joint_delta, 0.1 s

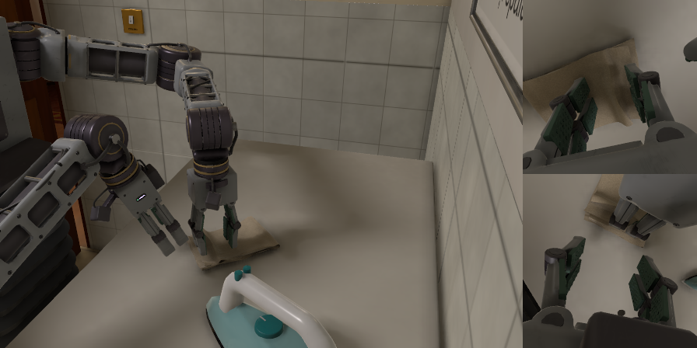R joints 52 27 -60 119 52 -92 25, 485 38 75, 26 31 -91, 76 -65 0, 72. L joints 79 36 -85 98 81 -90 12, 560 99 36, 0 0 -100, -77 -64 0, 49. Torso joints 357. Camera 872 -640 584, -25 85 -46, 96 28 0

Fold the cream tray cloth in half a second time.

R499500499500499501500500 L505532509542510488509500
